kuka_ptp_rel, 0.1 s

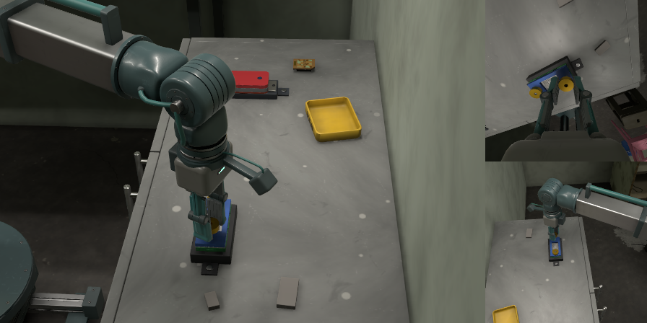R joints 39 90 177 180 0 -91 -4, 687 -511 869, 0 0 -100, -57 -82 0, 25. Torso joints 601. Base. Camera 697 -1208 1566, 4 76 -64, 100 -8 -3

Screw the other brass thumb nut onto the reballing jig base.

PTP_REL {A1 0.01, A2 -0.32, A3 -0.2, A4 -0.2, A5 0.00, A6 0.32, A7 -0.01}
GRIP(16.4)
